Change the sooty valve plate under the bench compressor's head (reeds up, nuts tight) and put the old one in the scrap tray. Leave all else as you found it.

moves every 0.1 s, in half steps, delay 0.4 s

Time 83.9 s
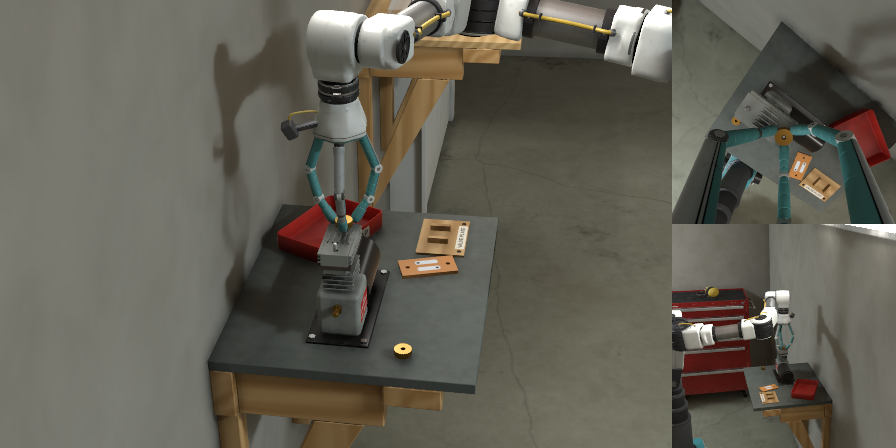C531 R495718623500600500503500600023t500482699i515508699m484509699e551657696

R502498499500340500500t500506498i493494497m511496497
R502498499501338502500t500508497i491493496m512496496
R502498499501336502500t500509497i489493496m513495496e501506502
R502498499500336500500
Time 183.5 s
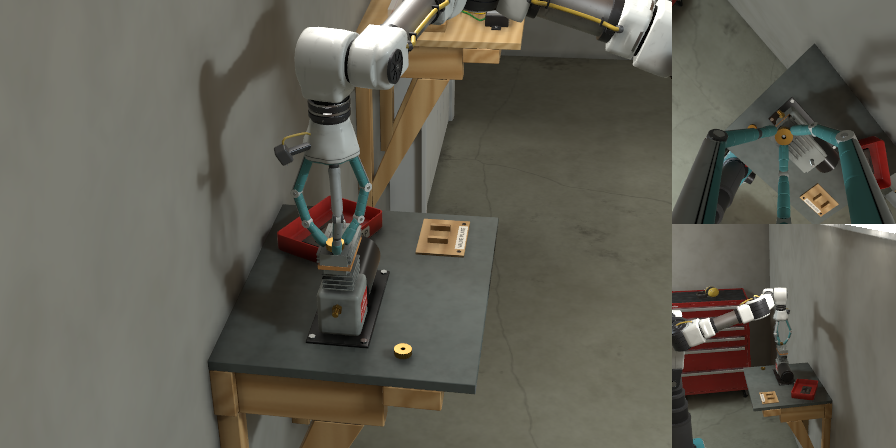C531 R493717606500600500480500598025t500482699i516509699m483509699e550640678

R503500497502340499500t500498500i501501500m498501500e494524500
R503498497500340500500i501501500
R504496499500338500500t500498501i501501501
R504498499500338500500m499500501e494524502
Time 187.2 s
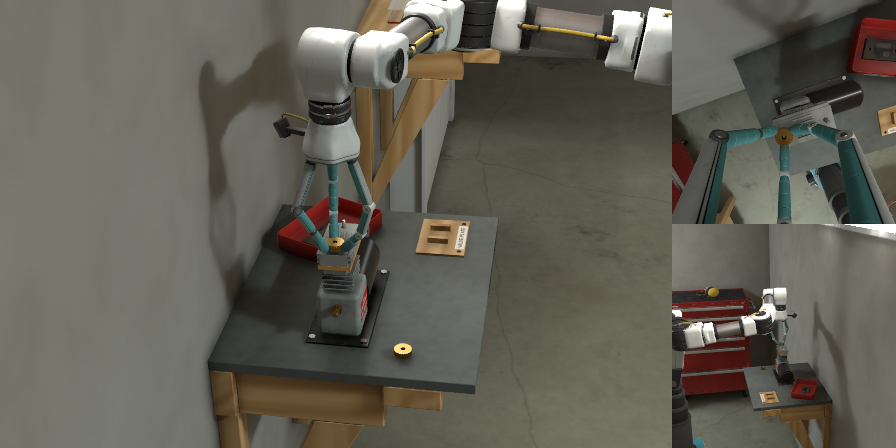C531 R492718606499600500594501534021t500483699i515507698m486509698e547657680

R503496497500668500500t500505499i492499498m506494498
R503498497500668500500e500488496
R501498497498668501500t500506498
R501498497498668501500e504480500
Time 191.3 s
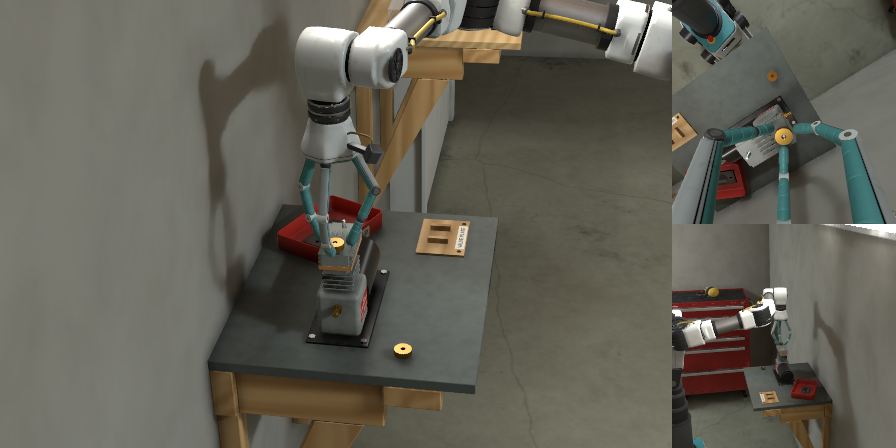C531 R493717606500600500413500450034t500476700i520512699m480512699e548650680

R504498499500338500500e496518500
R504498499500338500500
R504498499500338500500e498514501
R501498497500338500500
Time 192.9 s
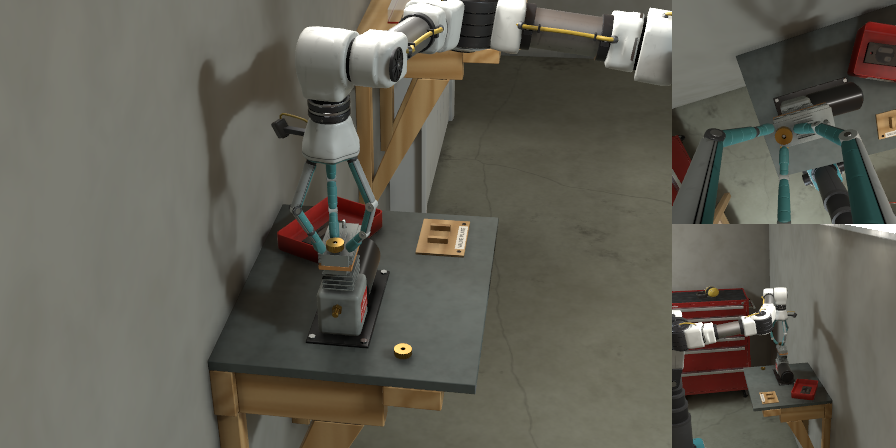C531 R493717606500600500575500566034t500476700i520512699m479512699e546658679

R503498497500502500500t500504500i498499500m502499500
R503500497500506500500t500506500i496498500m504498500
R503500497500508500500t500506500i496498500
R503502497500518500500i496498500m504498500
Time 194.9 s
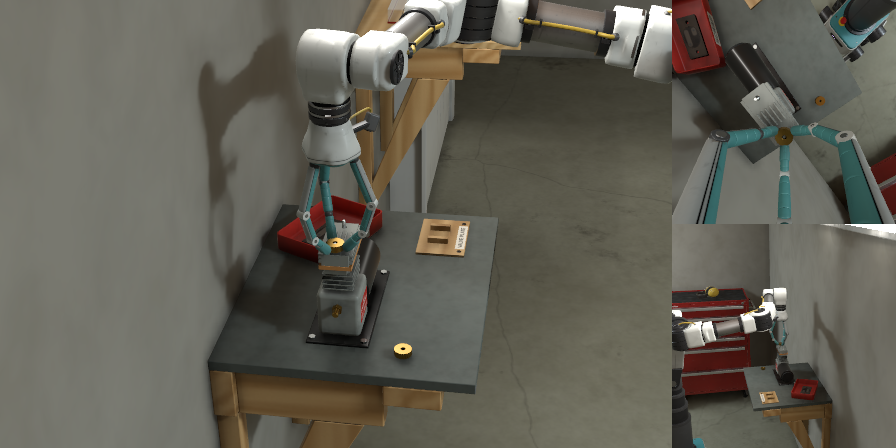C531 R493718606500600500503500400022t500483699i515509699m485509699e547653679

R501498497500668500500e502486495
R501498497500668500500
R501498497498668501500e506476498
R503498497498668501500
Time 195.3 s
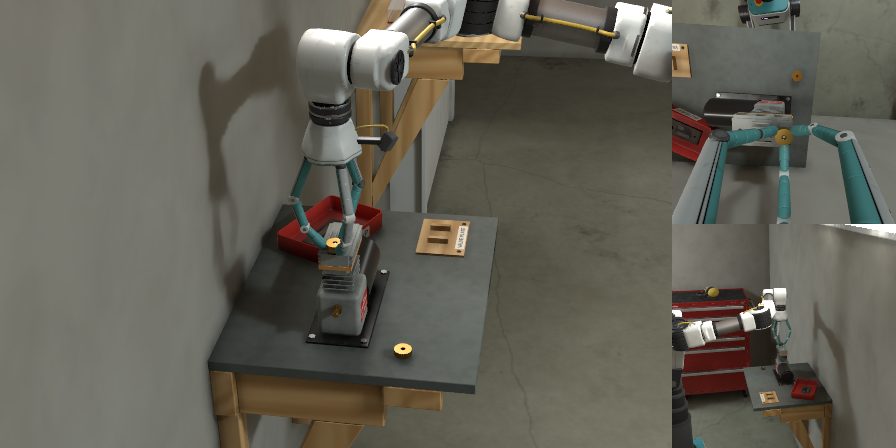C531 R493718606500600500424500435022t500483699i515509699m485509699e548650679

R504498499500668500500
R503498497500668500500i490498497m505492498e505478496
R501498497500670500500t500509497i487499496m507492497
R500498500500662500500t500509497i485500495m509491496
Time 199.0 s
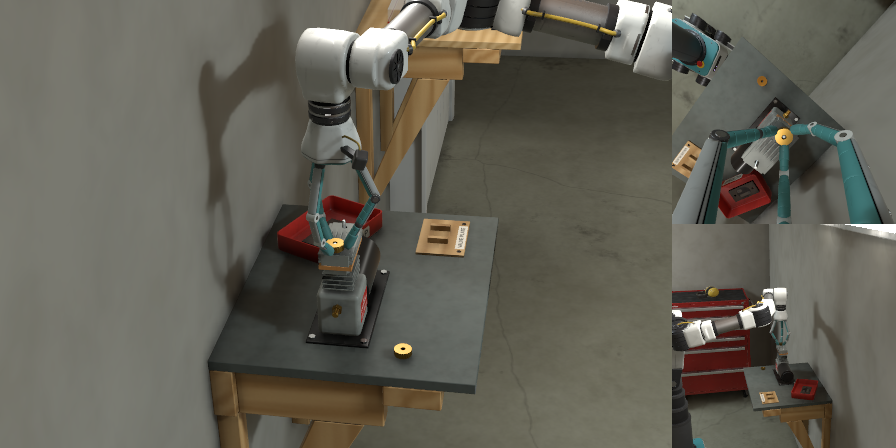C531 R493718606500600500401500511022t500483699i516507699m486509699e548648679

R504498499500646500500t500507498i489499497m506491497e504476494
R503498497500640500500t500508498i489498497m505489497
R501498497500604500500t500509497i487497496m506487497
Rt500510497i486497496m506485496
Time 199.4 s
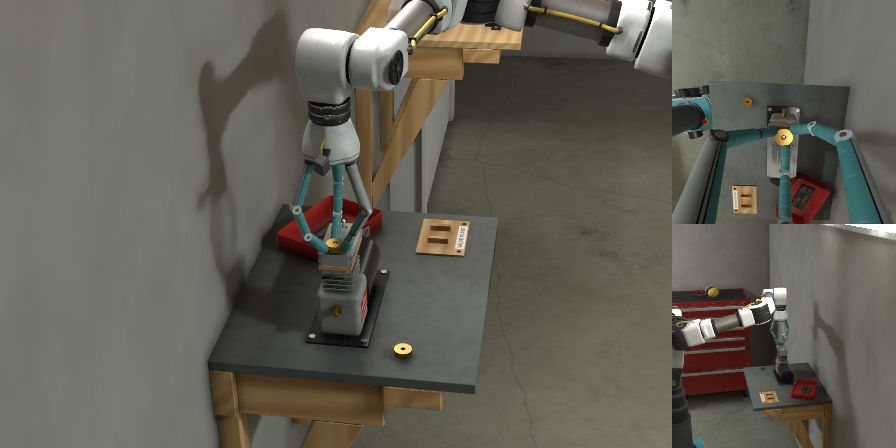C531 R493718606500600500434500575021t500483699i515507699m487511699e549645679

R501498497t500511497i485497496m506484496
Rm505483496
Ri485498496
hold
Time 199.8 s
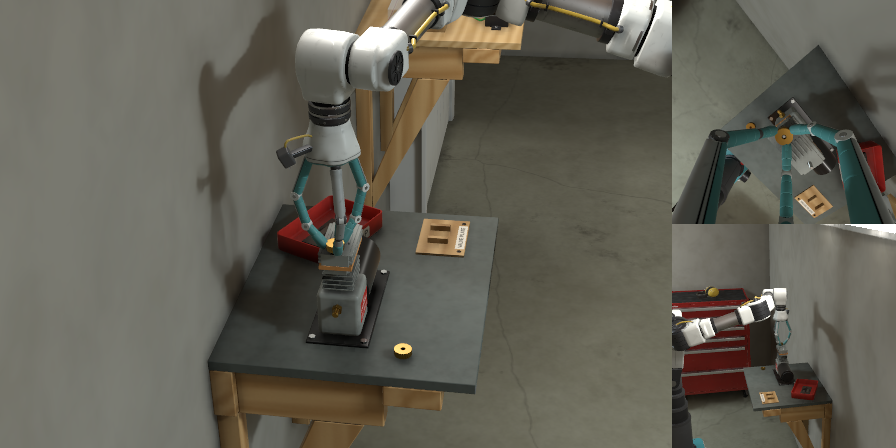C531 R493718606500600500489500599021t500483699i516507699m488512699e550642678

Rt500508498i488499497m506491497
R501496497t500503499i496500499m501496499
Rt500499500i501500500m499500500
R501494497i501501500m498500500
R501492497t500498500i502501500m498500500
R503476497t500498500i502501500m497500500
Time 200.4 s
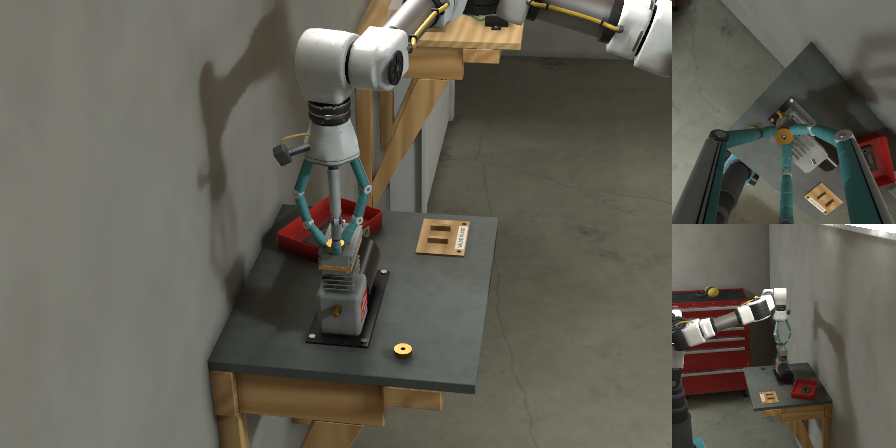C531 R493718606500600500492500600022t500483699i516507699m489513699e550642678

R507460497501496502500t500495500i505503500m494501500
R523446489497476510500t500495500i504504500m494500500
R544444481495450521500m495500500e520466541
R561456474495422530500m497499500
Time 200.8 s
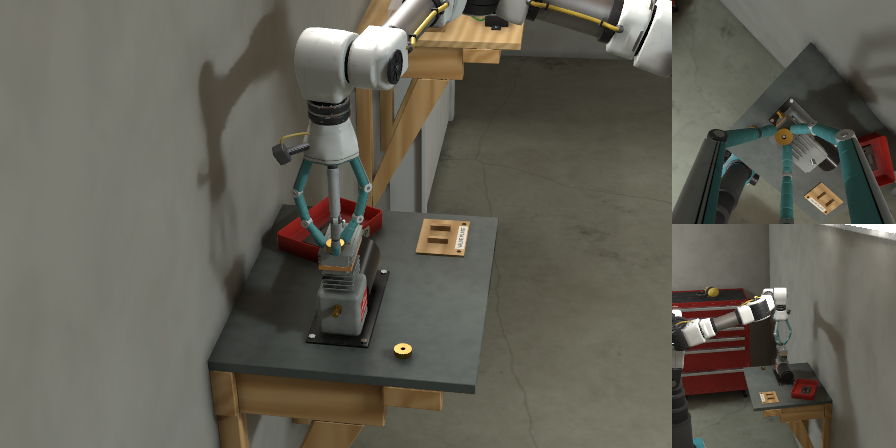C531 R492717606500600500492500600027t500480699i518508699m486514699e550641678

R571476472497402537500i500501500
R570496470501390540500
R568514471506384543500e518514568
R564528471513380540500e511520551
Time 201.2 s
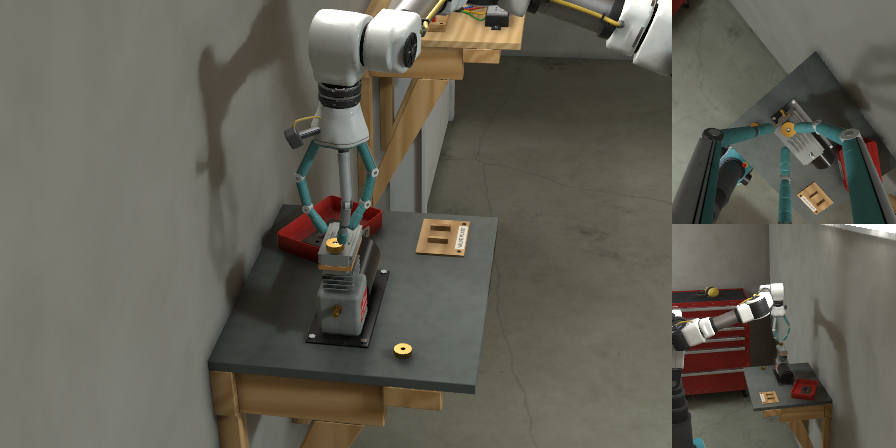C531 R497709603492600497472500596037t500475699i522512699m479514699e553637683

R562542472521376537500e508522542
R554554474529372530500e501524523
R547564477535370525500
R538570481540368521500
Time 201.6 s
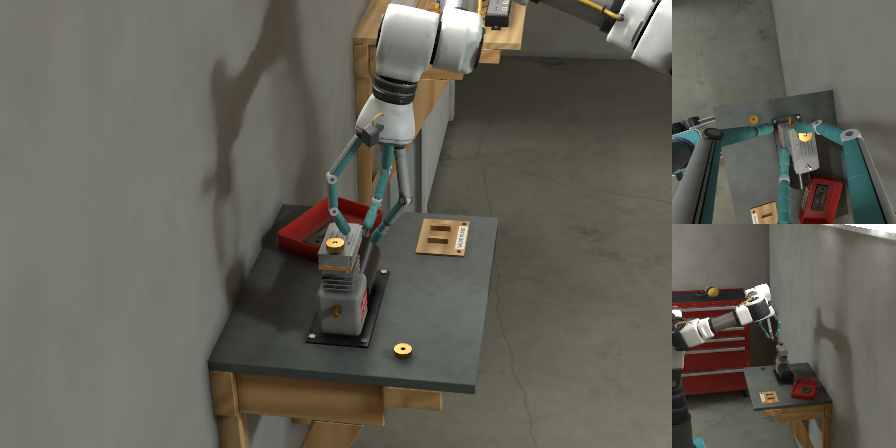C531 R506710599474596489424487563038t500475699i522512699m478513699e556637693

R529574482543368516500e484530493
R520574486542370509500e485524482
R515572488543374500500
R508570488541378490500
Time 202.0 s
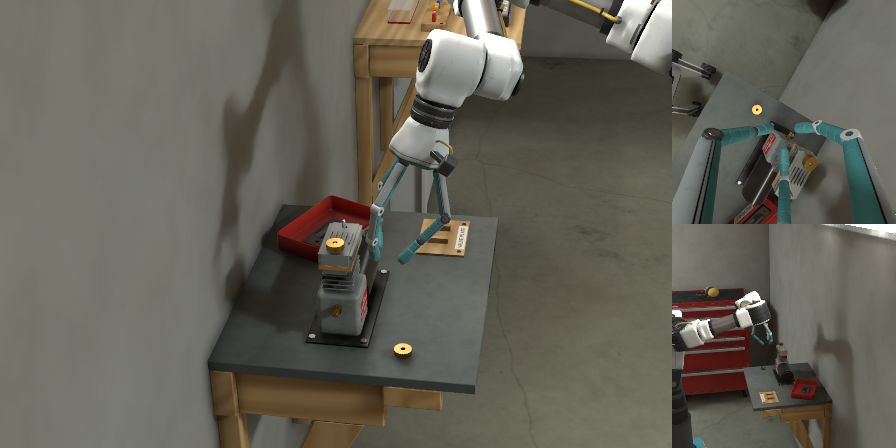C531 R513719595469594484405468498038t500475699i522512699m478513699e555641696

R505568490541382484500
R501564491537388479500
R501562491532394477500e476536443
R502562493524410478500e478540449
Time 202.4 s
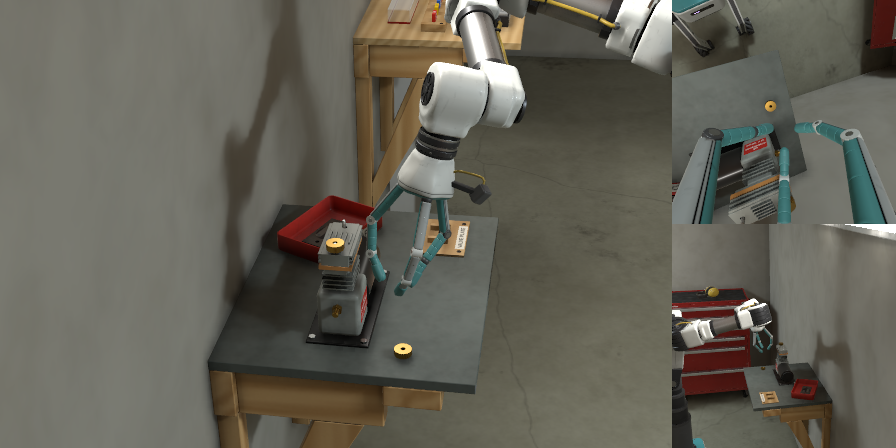C531 R516731594476596487431474432038t500475699i522512699m478513699e552644691

R500562494518428480500e482538453
R501554497509452486500
R499542498505474491500
R502526499
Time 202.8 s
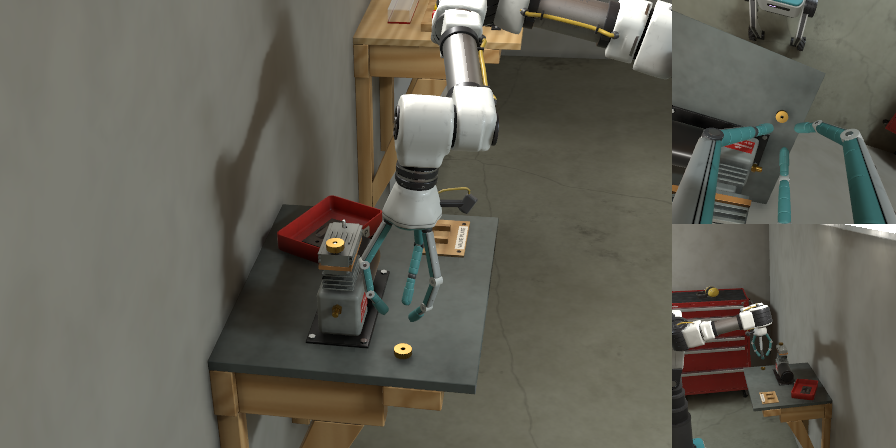C531 R517741593493600496478495403038t500475699i522512699m478513699e549650682

hold
hold
hold
hold
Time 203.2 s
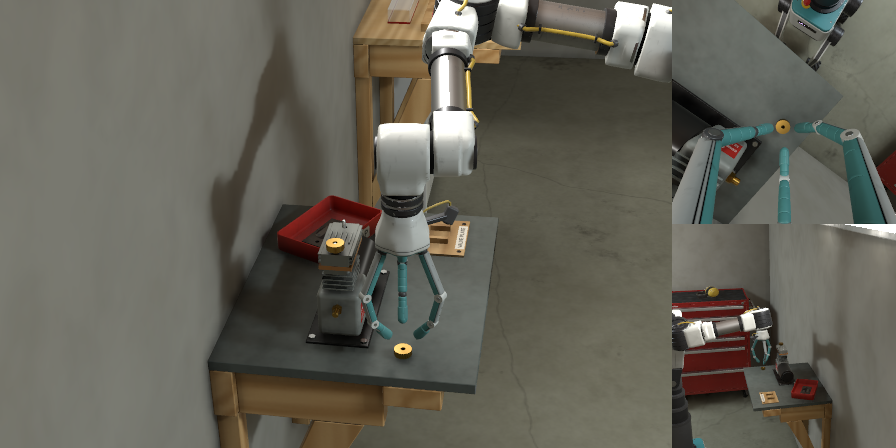C531 R517749593500600500499500400038t500475699i522512699m478513699e547654678

R503512501
R503528501
R503540503
R503540501
R502534499
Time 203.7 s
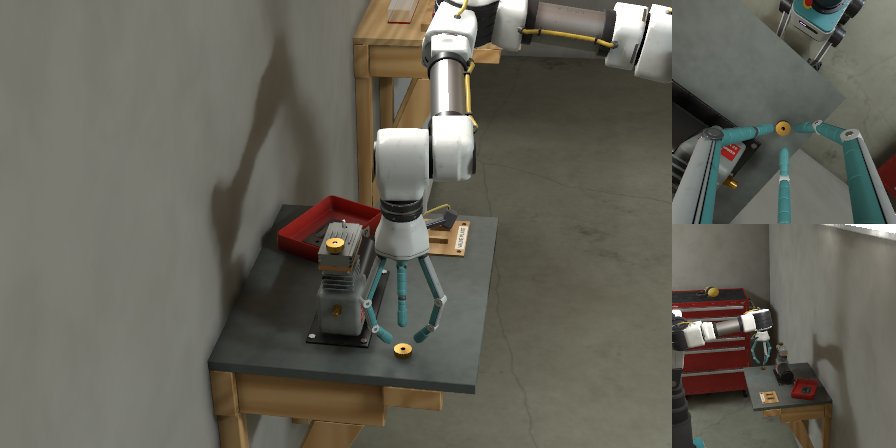C531 R517750593500600500499500400038t500475699i522512699m478513699e547655678

R504526499
R502516499
hold
hold
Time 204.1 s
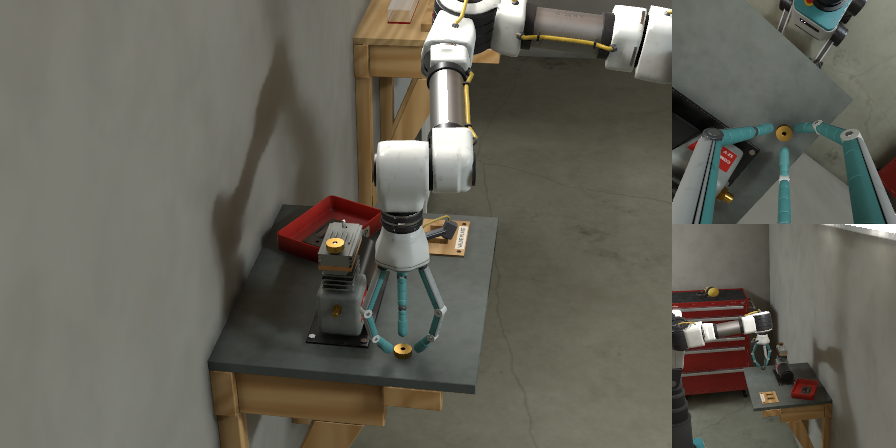C531 R517756594500600500499500400038t500475699i522512699m478513699e546659678

hold
hold
hold
Rt500502500i498499500m501499500
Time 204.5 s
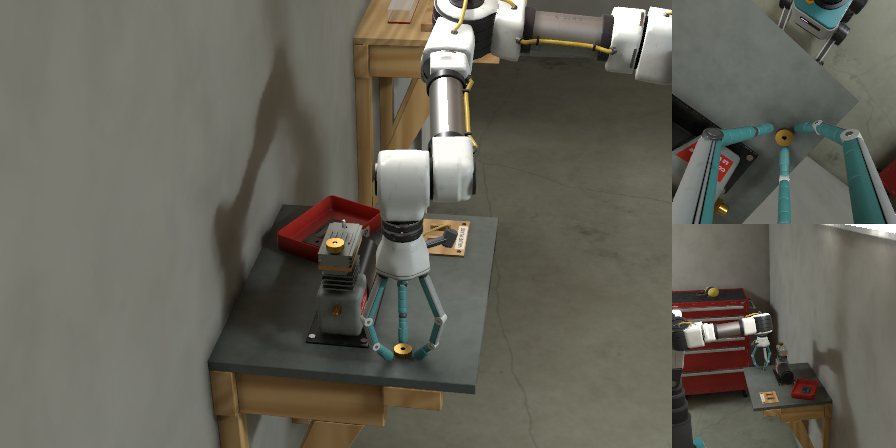C531 R517758594500600500499500400038t500475699i522512699m478513699e546660678

Rt500504500i496498500m503498500
Rt500504500
Rt500504500i496498500m503498500
Rt500504500i496498500m503498500
Rt500504500m503498500
Rt500502500m503498500
Rt500503499i495497498m504498499
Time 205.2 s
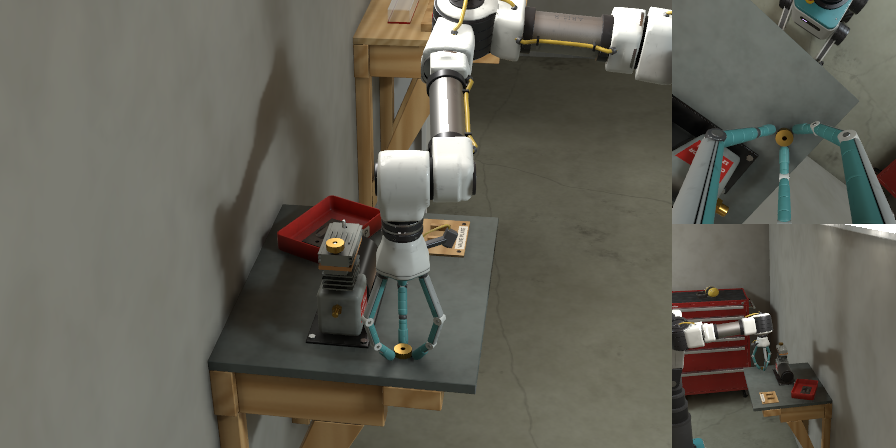C531 R517758594500600500499500400029t500480699i518510699m482511699e546660678

Rt500506498i490494497m509495497
Rt500506498
R501496497t500507498m510494497
R501488497m510495497
R501474497501498502500
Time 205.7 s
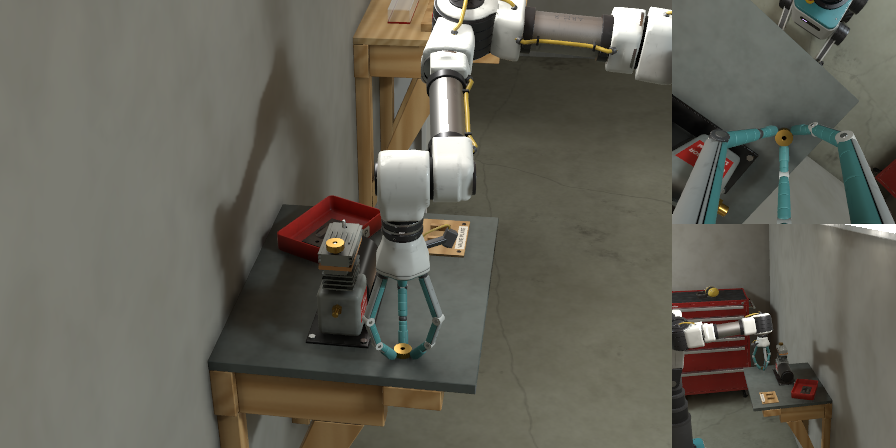C531 R517758594500600500499500400023t500483699i515509699m484510699e546660678

R504450499500490504500e506468510
R504428500495478510500
R505410502494454522500
R507402506492430533500
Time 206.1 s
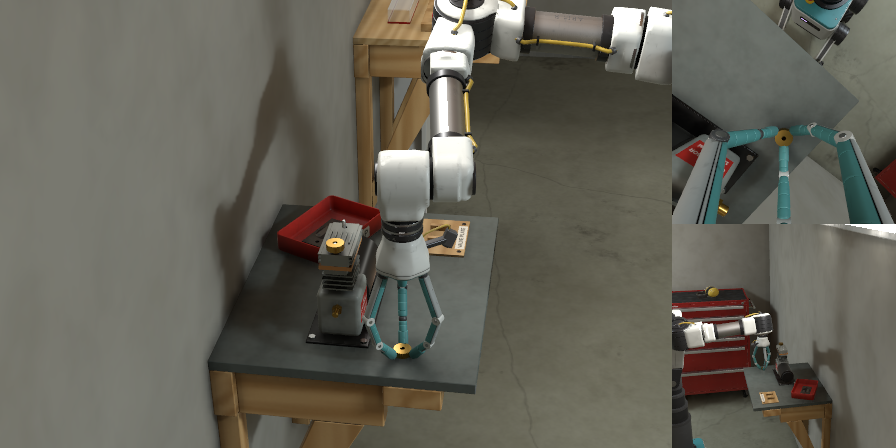C531 R517758594500600500499500400021t500484699i514508699m484509699e546659678

R506398510494410541500e531448574
R503396512499400546500e536446576
R498394516507390545500
R493390520516384541500i490495497m510494497
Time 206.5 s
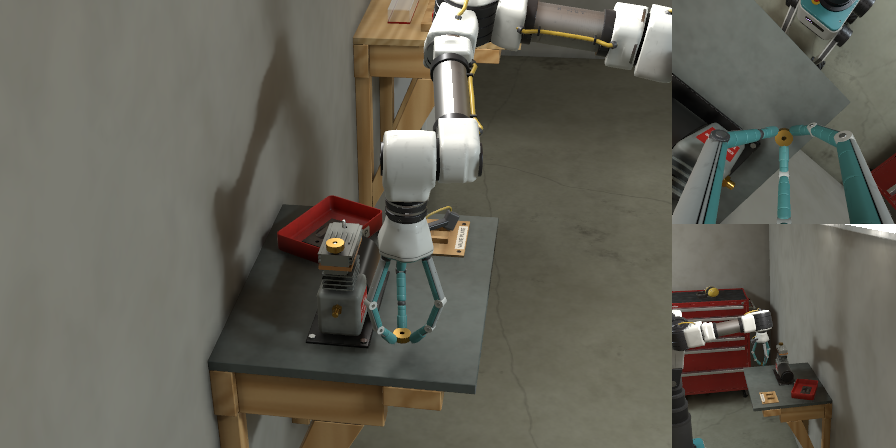C531 R517748594494600497513498401021t500484699i514508699m484509699e548652683

R484386530528378534500t500508498i488495496m511493496
R475386540539374528500t500509497i487494495m513492495e539440540
R462394551545372517500i487493495m514492495e536444531
R452408559547374505500
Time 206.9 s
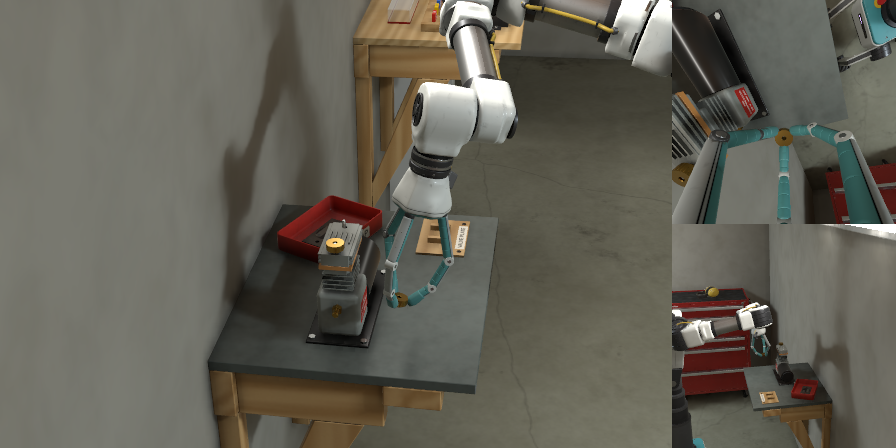C531 R516731596474596487562506422021t500484699i515508699m484509699e554644694

R444430565546380491500
R441452568544388481500
R441474568537396473500
R442490566531404469500e475522465
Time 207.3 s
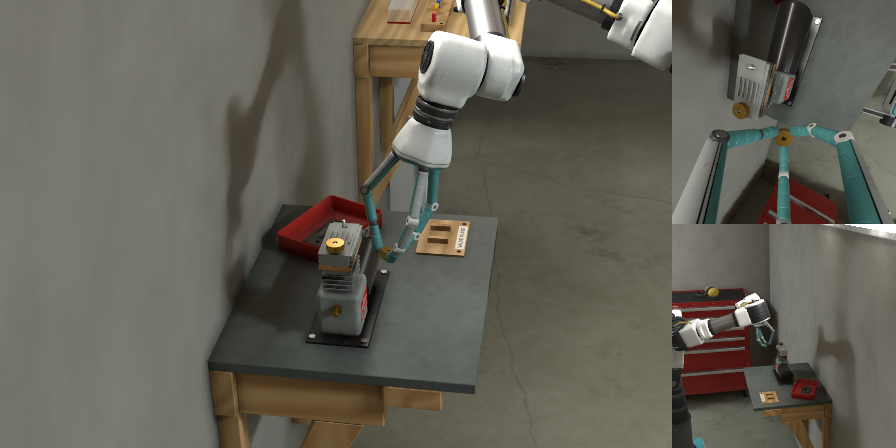C531 R511715602470594486594527479021t500485699i514508699m484509699e559635700

R449510561521422470500e476530471
R456524554514440475500e477532475
R471532537507462484500e484528487
R485532523e490522495
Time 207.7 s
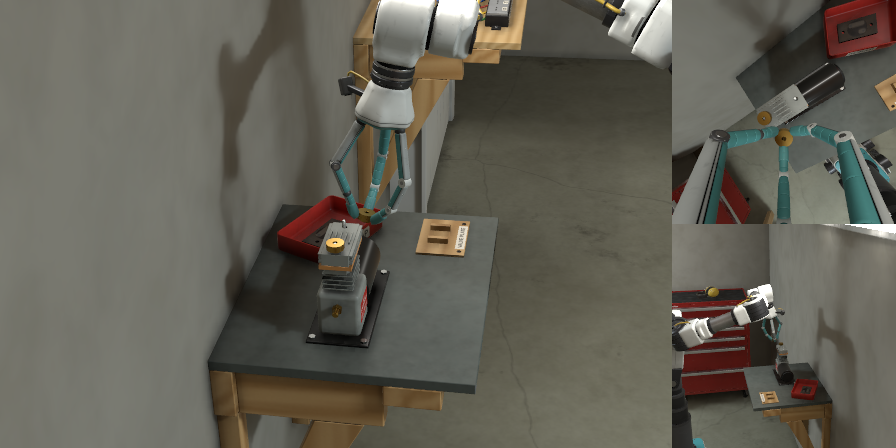C531 R502708614485599495590516541021t500485699i514508699m484509699e558636697

R495522509e494518502
R500510500503498501500
Rm515493495
hold
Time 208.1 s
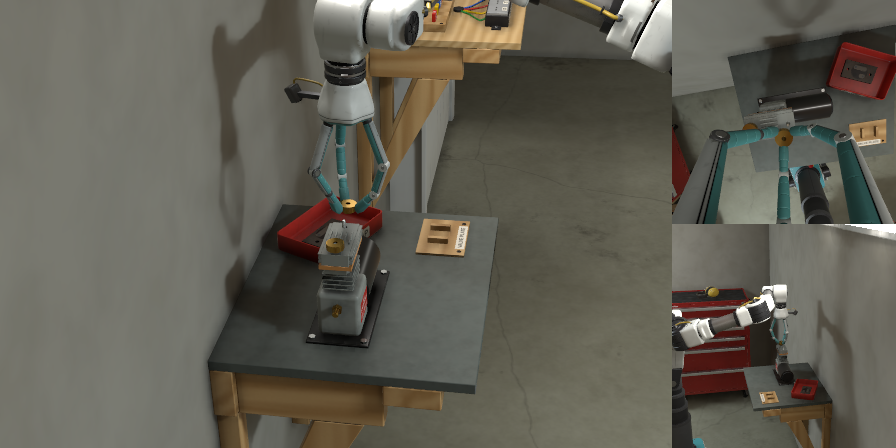C531 R496711622500600499573501568021t500485699i514508699m484509699e555640694

hold
hold
R500504500
R498512501
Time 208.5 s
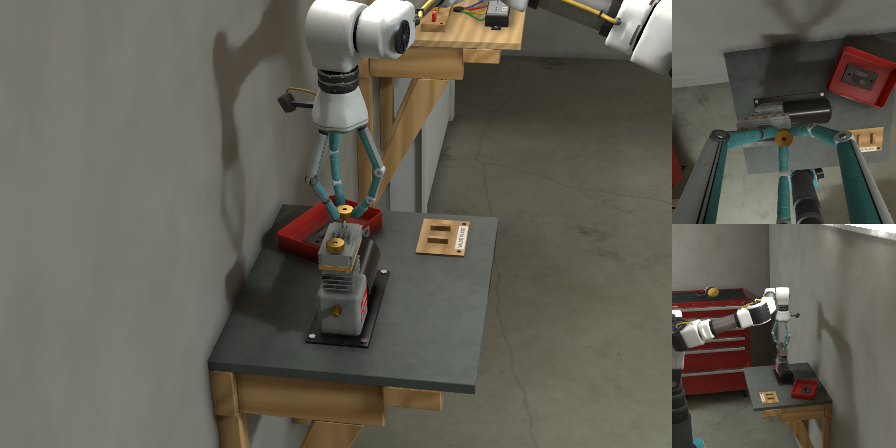C531 R496714623500600500572500569021t500485698i514508699m484509699e554641694

R498518501
R500520500498508501500
R502514499498546501500e501500504
R503506501500590500500e504490500
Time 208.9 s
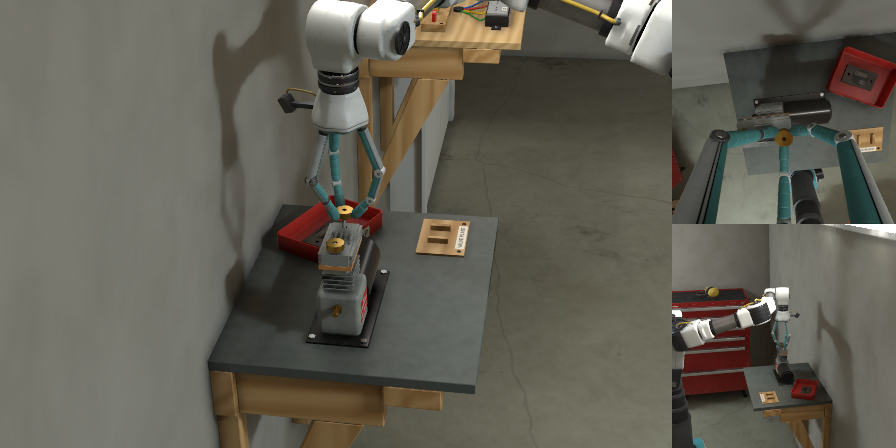C531 R495714623500600501572500569021t500485698i514508699m484509699e554641694

R503500501500628500500
R504500500500646500500e504480494
R504498500500654500500
R504498500500656500500e510468492
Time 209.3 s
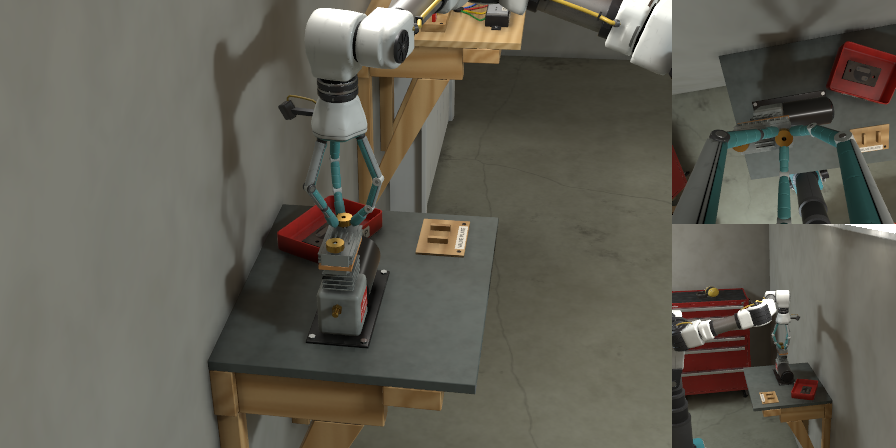C531 R495717623500600500583500555021t500484699i514508699m484510699e554641694

R504498499500656500500i487495496m514491495
R506498498500656500500e511466489
R506498498500656500500
R506498498500658500500e510468487
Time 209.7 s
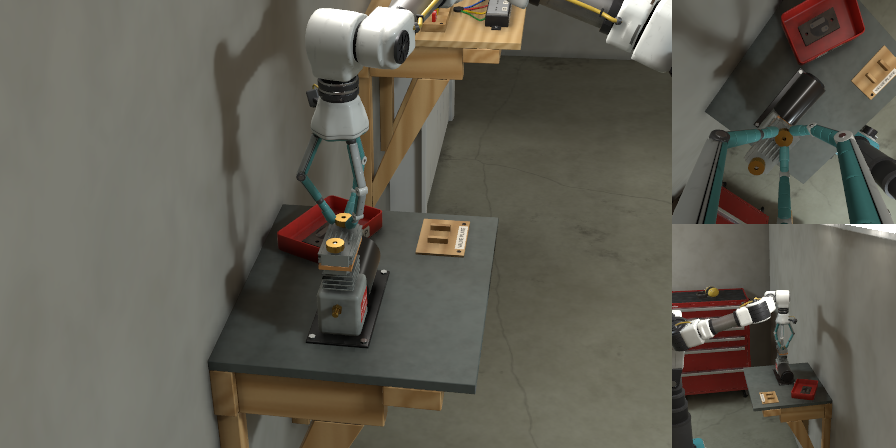C531 R495717623500600500598500480021t500485698i514508699m484510699e555638693

R505498496500658500500e511466485
R505498496500658500500
R504498494500656500500e510464477
R502498495500656500500
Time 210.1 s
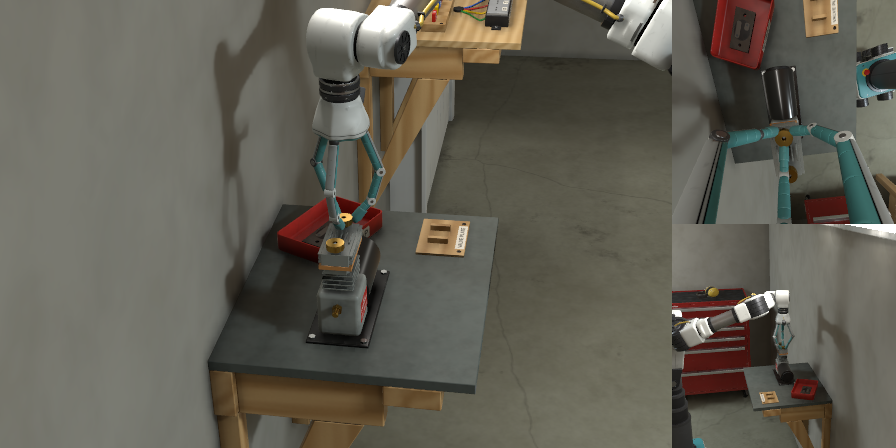C531 R496717623500600500551500414021t500485698i514508699m484509699e557633692

R502498495500656500500e510464470
R502498495500656500500e511462468
R502498495500656500500e514460464
R500498496500656500500
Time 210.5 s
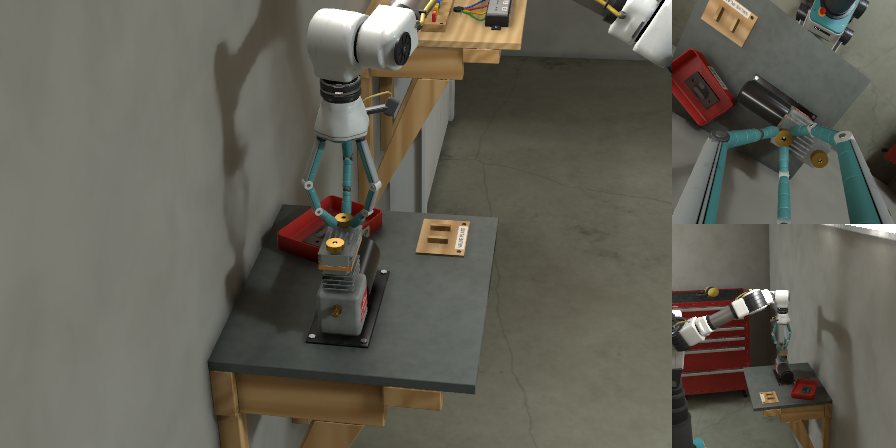C531 R496717623500600500470500405021t500485698i514508699m484509699e559626688

R500498496500656500500e507478474
R499498496500656500500
R499498496498656501500e499496492
R499498498498658501500e497502497
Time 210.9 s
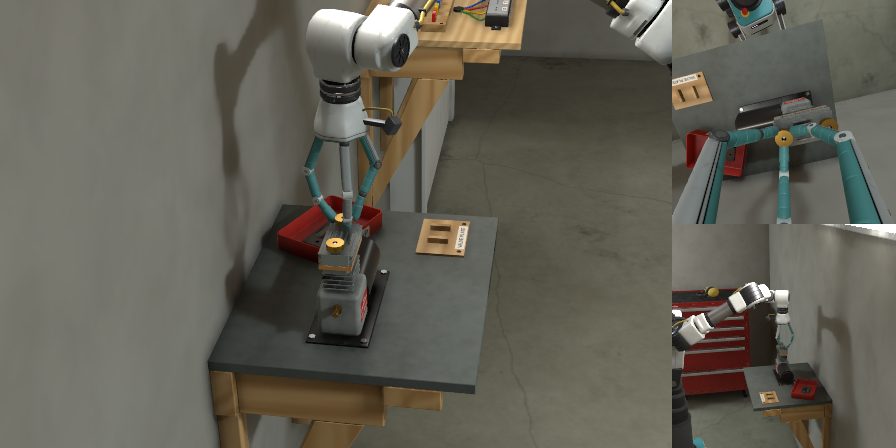C531 R496717623500600500409500458021t500485698i514508699m484509699e561620683

R499498498500658500500e497504499
R499498498500658500500t499508498e496508501
R499498498500656500500
R500498500500648500500
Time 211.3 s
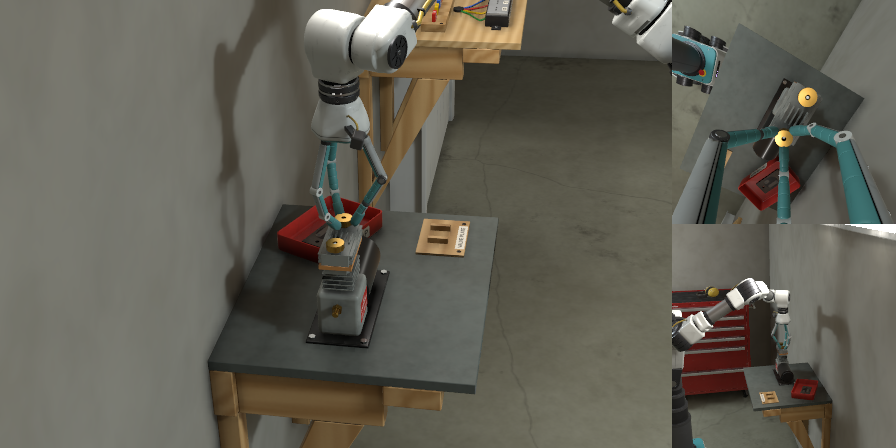C531 R496717622500600500408500539021t500485698i514508699m484509699e562618681

R500498500500610500500
Ri487495496m515491494
R501498497500528500500
hold
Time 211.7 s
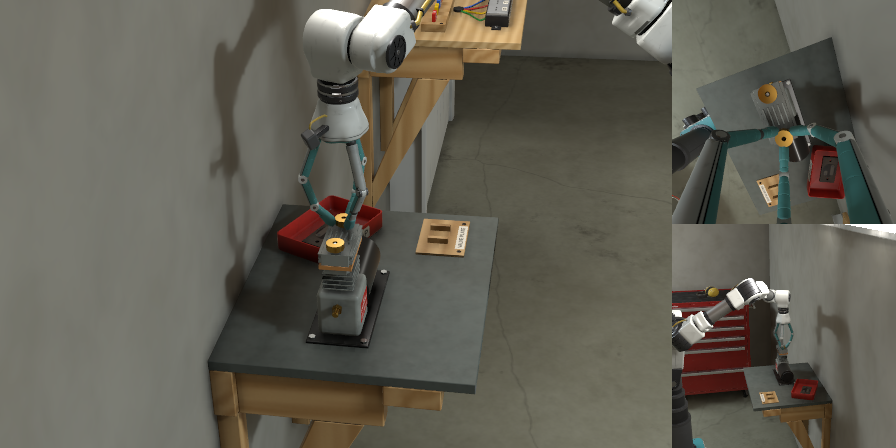C531 R495717623500600500467500594021t500484699i514508699m484509699e562617680

hold
hold
R504498499501496502500t500506499i490496497m511493496
R506496500501488502500t500502500i497499499m504498499
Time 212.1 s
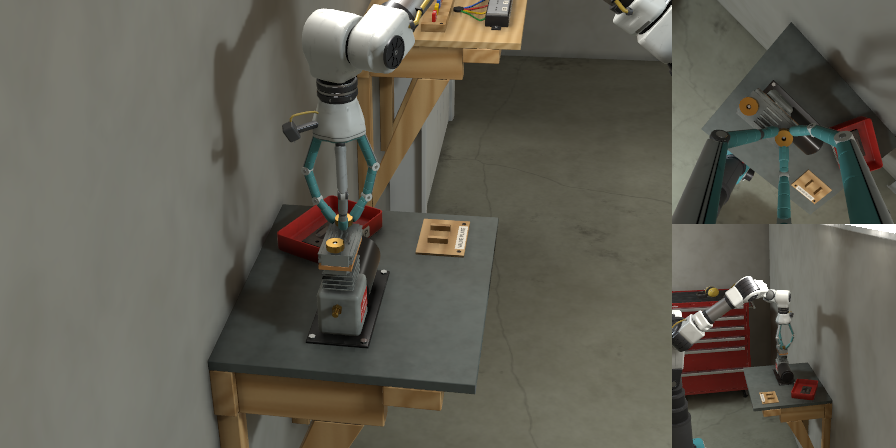C531 R495717623500600500495500600021t500485699i514508699m484509699e563616678

R506496500500468500500t500499500i501500500m499500500
R506496500500442500500i501501500m499501500e490518519
R504498500500406500500t500498499i501501500m498501500
R504498499500374500500i501501500m498502500e483540534
R504498499500354500500t500497500i503501500m497502500
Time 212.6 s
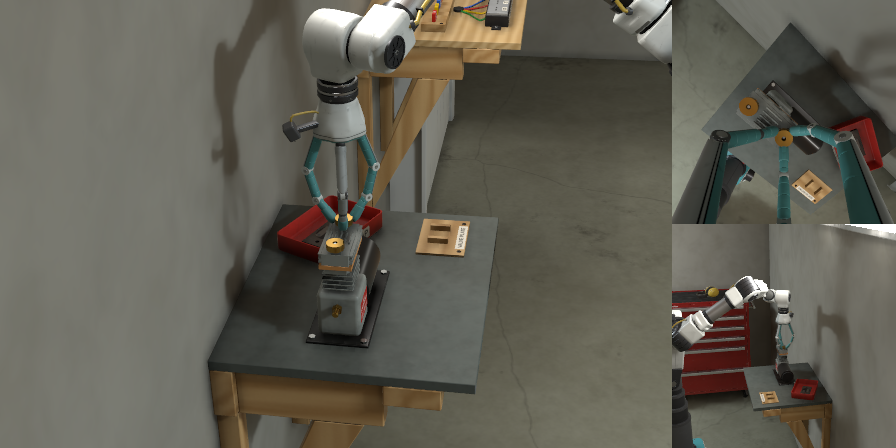C531 R495717623499600500492500600022t500484699i515509699m483509699e563616679

R502498499500344500500m499501500e481548533
R501498497500340500500i502501500
R502498499501340502500t500498500i502501500e484542526
R501498497501338502500
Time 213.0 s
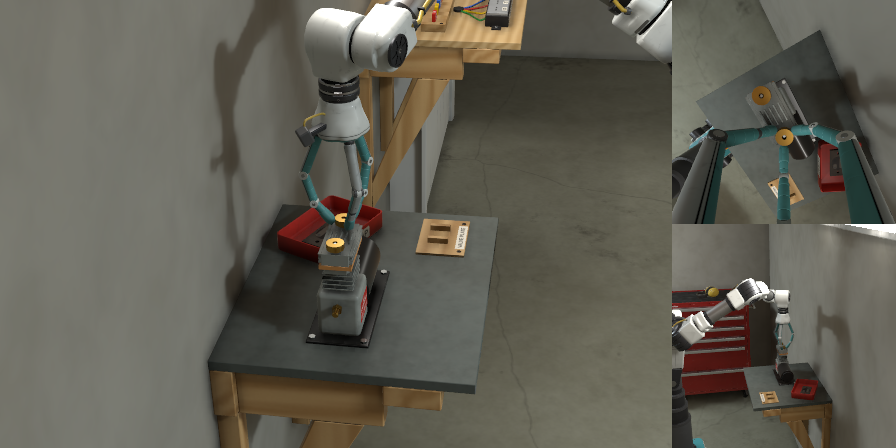C531 R496717623500600500446500584027t500481699i517510699m481511699e561620684

R502498499501340502500e485542521
R501498497500338500500
R504498499502340499500m499500500e487540516
R502498499502338499500
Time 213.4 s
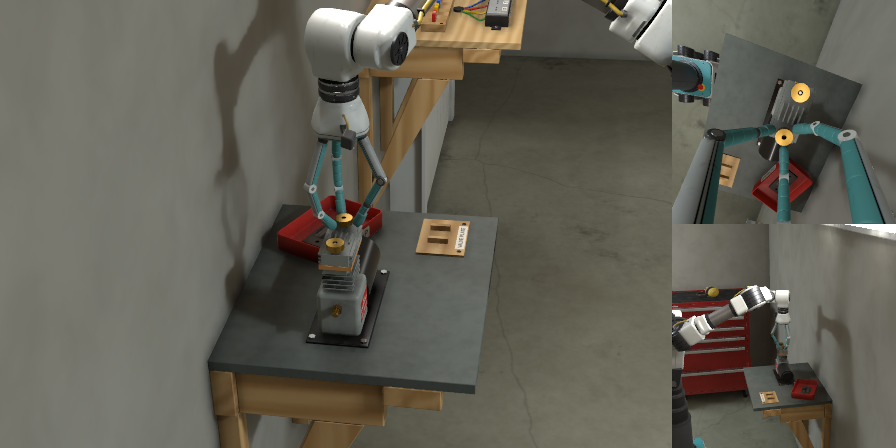C531 R496717623500600500401500515033t500478699i520511700m480511699e559627688

R501498497501340502500e487536510
R503498497500338500500
R502498499500340500500e491532510
R504498499500338500500
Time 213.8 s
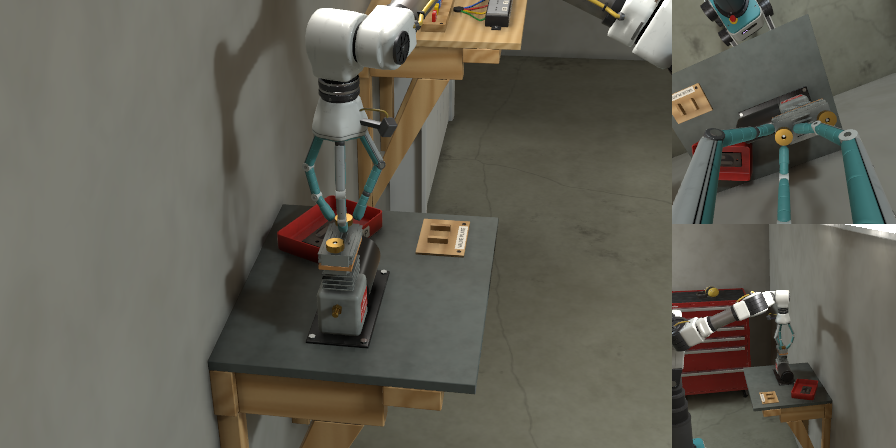C531 R496717623500600500424500434033t500477699i520512700m480511699e557633691

R502498499501338502500e490532508
R503498497501338502500
R501498497501340502500e494528507
R501498497500340500500
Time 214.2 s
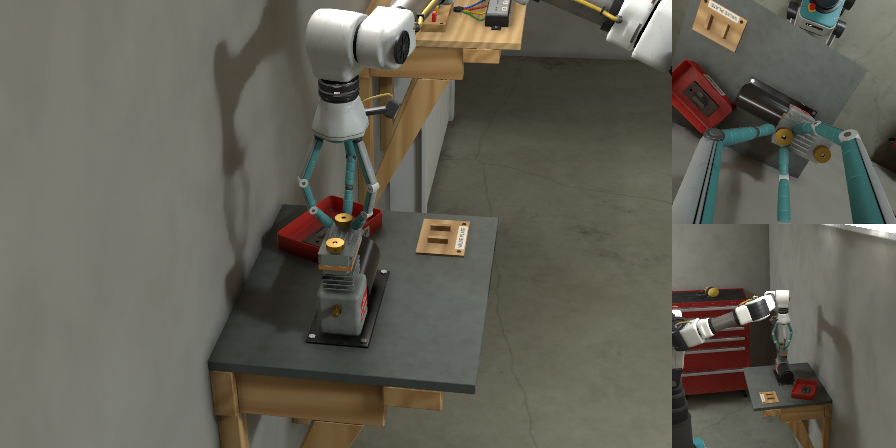C531 R496717623500600500500500400034t500477699i520512700m479512699e555638693

R501496497500340500500e493528503
R504498499502338499500
R502498499501338502500e495522504
R502498499501338502500
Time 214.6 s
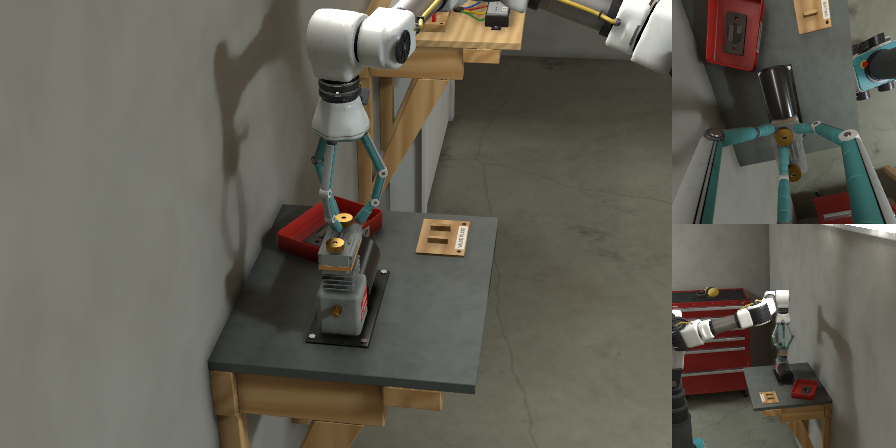C531 R496717623500600500576500435034t500477699i520512700m479512699e554643694

R504496499501346502500
R503498497500386500500
R501498497
R501498497500472500500
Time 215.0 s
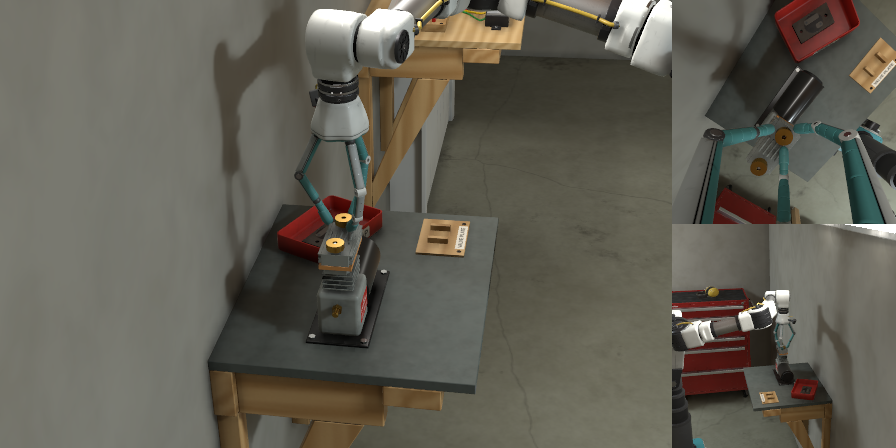C531 R496717623500600500599500516034t500477699i520512700m479512699e553647695

hold
hold
hold
R504498499500504500500t500502500i498499500m502499500
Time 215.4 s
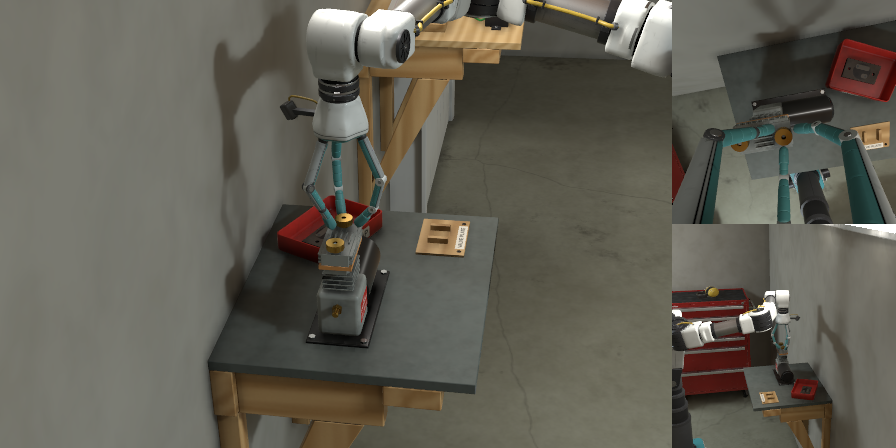C531 R496717623500600500573500568034t500477699i520512700m479512699e553649695

R504498499500506500500t500504500i496497500m504498500
R504498499500508500500i496497500
R501498497500518500500t500504500i496498500m504498500e502492499
R501498497500556500500t500501500i497499499
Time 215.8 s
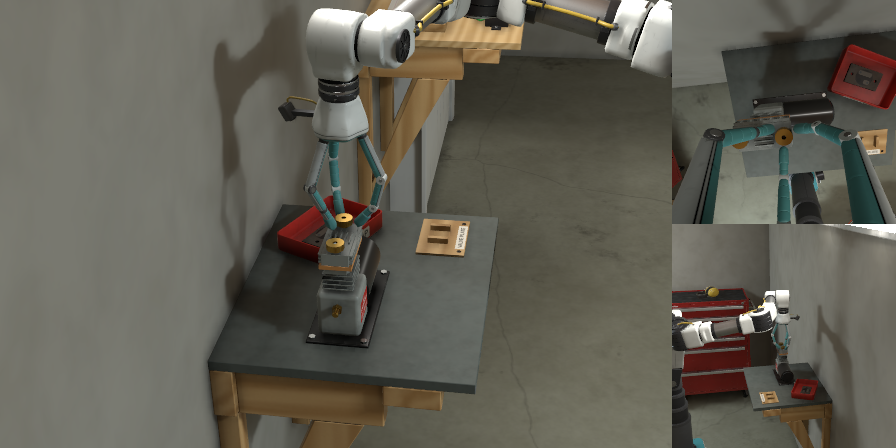C531 R496717623500600500572500569033t500478699i520511700m480511699e553649695

R501498497500602500500t500505498i492496497m507496497
R503498497500640500500t500508498i488493496m511493496e502482495
R503498497500658500500t500508498m510492496
R501498497500666500500t500508498m509492497e504476494
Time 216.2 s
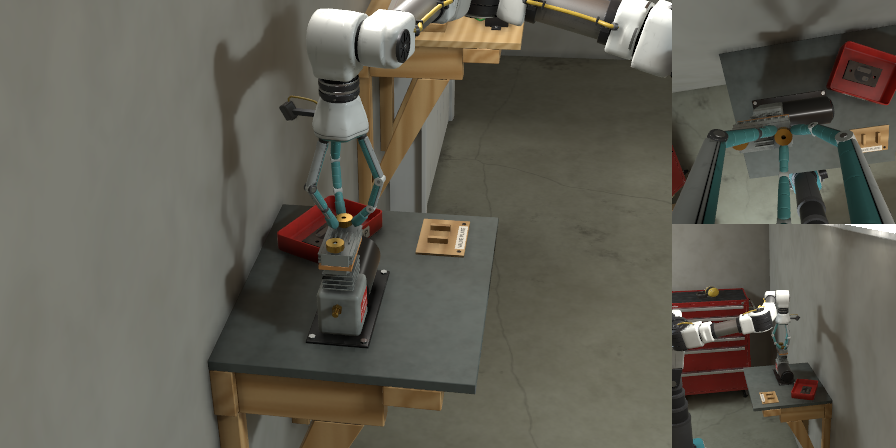C531 R496717623500600500579500562024t500482699i516509700m484510699e553648695

R501498497500668500500i489494496m509491496
R501498497500668500500e505472491
R501498497500668500500i488494496m509490496
R502498499500668500500t500508497e508470493
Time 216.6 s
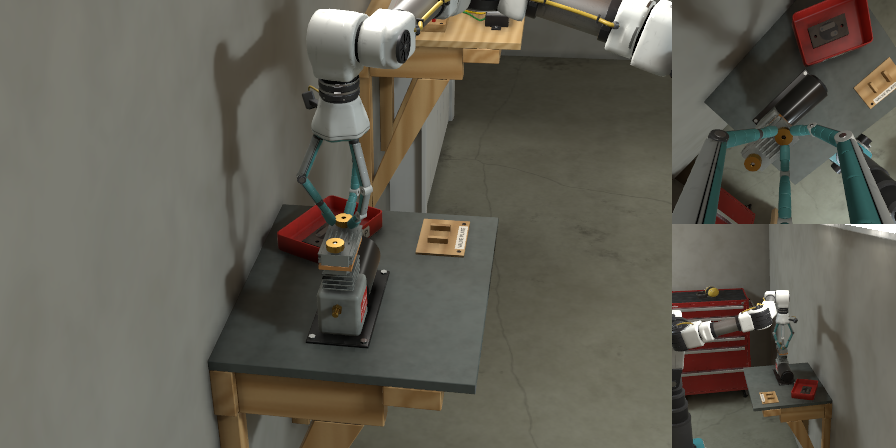C531 R496717623500600500599500489021t500483699i515508699m486510699e554645695

R502498499500668500500t500509497i487494495m510490496
R502498499500668500500e506470489
R501496497500668500500
R502498499500668500500e508468488
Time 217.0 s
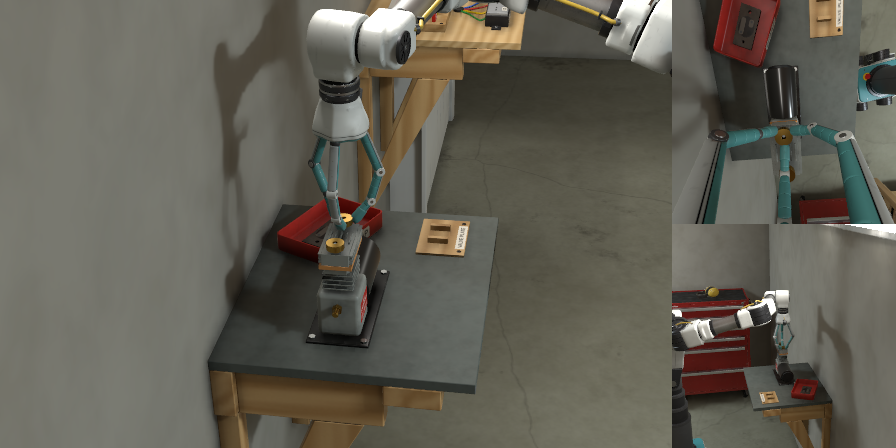C531 R496717623500600500554500416021t500483699i514508699m486509699e555641694

R502498499500668500500i489493496
R502498499500668500500e509466484
R502498499500668500500
R502498499500668500500e512462480
